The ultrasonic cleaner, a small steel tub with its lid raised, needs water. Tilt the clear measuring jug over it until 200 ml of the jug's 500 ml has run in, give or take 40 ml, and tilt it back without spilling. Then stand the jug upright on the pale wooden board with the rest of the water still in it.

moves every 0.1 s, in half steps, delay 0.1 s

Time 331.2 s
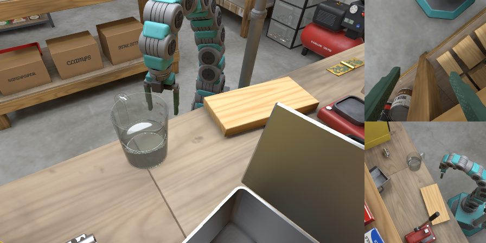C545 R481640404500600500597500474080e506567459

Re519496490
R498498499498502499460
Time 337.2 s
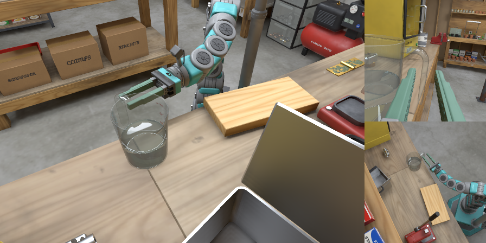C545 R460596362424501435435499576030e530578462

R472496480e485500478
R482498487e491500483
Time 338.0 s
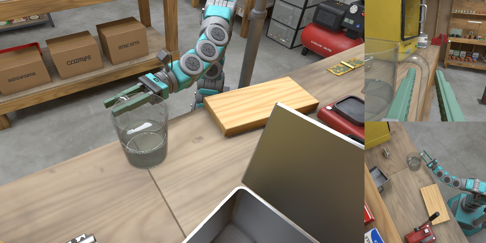C545 R454596358424500435435500576030e528578458

R498500499
R498500499
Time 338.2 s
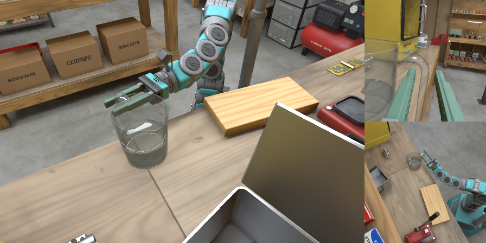C545 R454596358424500435435500576022e528578458

hold
hold
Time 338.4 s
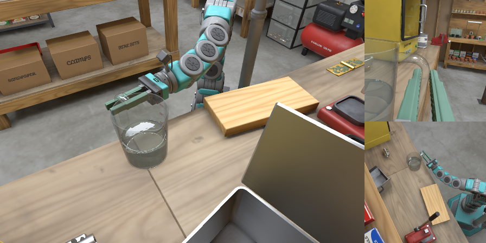C545 R454596357424500435435500576010e528578458

hold
hold
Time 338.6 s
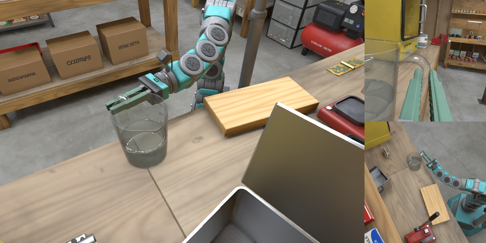C545 R454596357424500435435500576010e527578458

hold
hold
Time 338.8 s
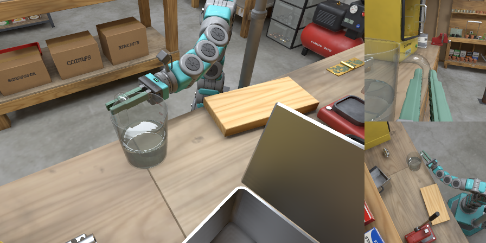C545 R454596357424500435435501576010e527578458

hold
hold
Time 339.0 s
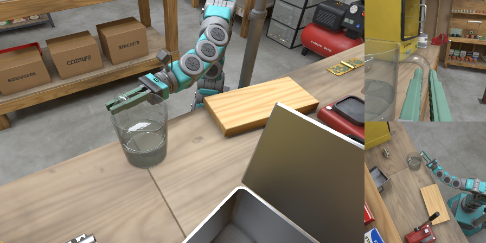C545 R454596357424500435435501576010e527578458

R498500503
hold
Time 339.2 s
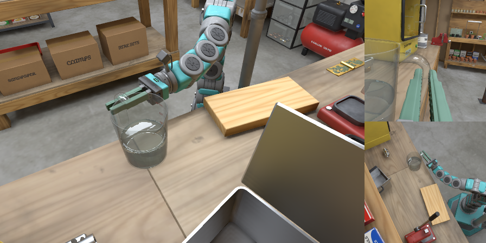C545 R454596358424500435435501576010e527578458

hold
hold
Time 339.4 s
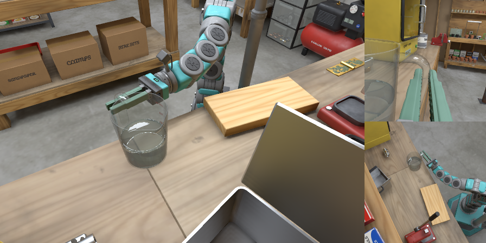C545 R454596358424500435435501576010e527578458

R499488502
R499474502
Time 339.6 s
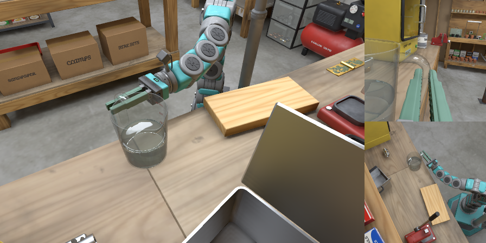C545 R455595358424500435435500576010e528578459

R498464503e511490504
R498454503e508488507
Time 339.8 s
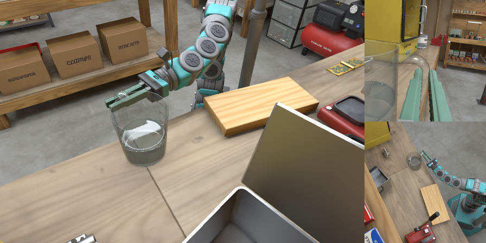C545 R454592358424501435435497576010e529577459

R498448503e501486507
R499452502e497488510
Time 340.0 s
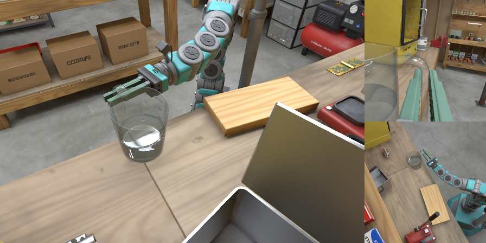C545 R454587358424501435435498576011e530575459

R499466502e494490506
R499474502
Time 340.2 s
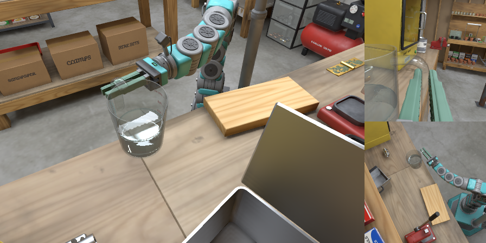C545 R454583358424501435435498576011e529574460

hold
R499492502
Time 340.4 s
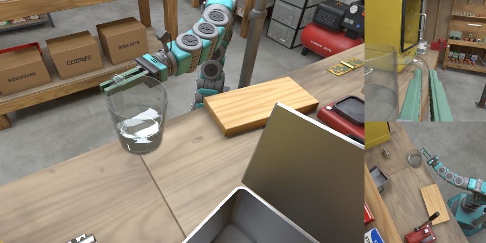C545 R454582358424501435435498576011e528574460

hold
R498496503495500497500
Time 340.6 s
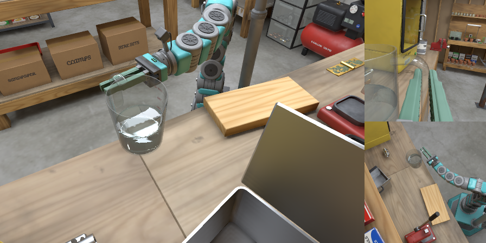C545 R454582358424500435435498576011e529574460

hold
R499496502496500495500
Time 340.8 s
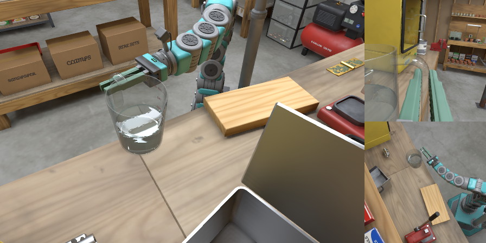C545 R454582358424500435435498576011e529574460

hold
hold
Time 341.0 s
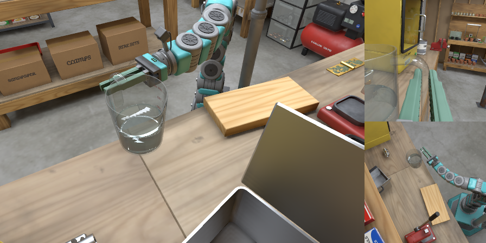C545 R454582358424500435435499576011e528574460

R502492488497496498500
R506486469497492498500
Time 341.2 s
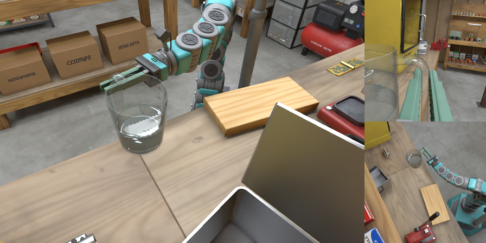C545 R455581356425500434434499575011e528574460

R508482449497488498500
R512480433498484499500
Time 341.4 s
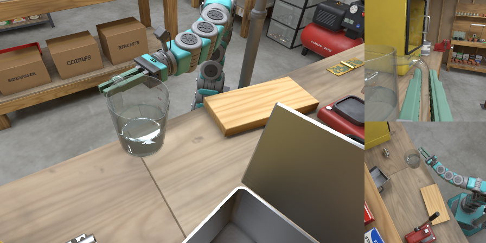C545 R456580351428500431431500572011e526573457

R516472418500478500500
R518466407497476501500e468496447
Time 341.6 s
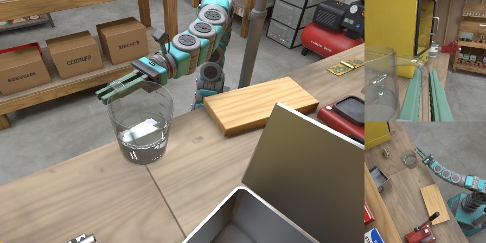C545 R457577341433501426426498567011e522573452

R519466401497476501500e465500439
R522460400499474502500e453502441
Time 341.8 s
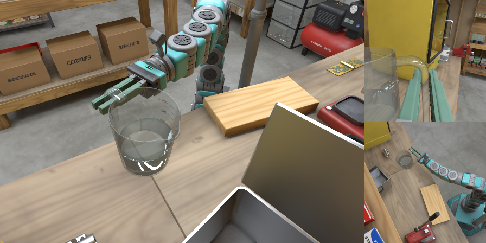C545 R460574330440501420420497560012e518572445

R520462399497474501500e440508439
R521458402497474501500e438512435
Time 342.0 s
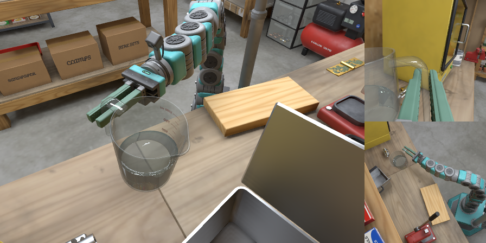C545 R462571318448501415415496552012e511573438

R521464406497476501500e447520431
R518462414497478501500e460524427
